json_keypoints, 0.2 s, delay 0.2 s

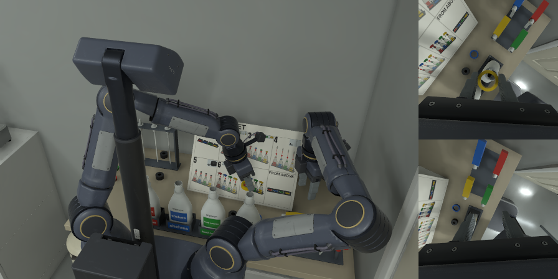R 299 -379 1138, 0 0 -100, -89 -46 0, 52. L 329 -201 1099, 17 -29 -94, -86 -51 0, 38. Base. Camera -577 -304 1891, 80 20 -57, 24 -97 -1
{"right": {"points": [298.8, -378.6, 1257.7, 330.9, -361.8, 1137.7, 267.0, -395.2, 1137.6]}, "left": {"points": [308.5, -166.1, 1211.8, 304.4, -215.3, 1098.7, 354.2, -186.0, 1098.9]}, "base": [0.0, 0.0, 0.000]}

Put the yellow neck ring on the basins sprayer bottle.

{"right": {"points": [298.9, -378.5, 1257.7, 331.0, -361.7, 1137.7, 267.0, -395.1, 1137.6]}, "left": {"points": [302.6, -176.8, 1203.1, 314.8, -217.3, 1090.4, 332.1, -207.3, 1090.5]}, "base": [0.1, 0.1, 0.000]}
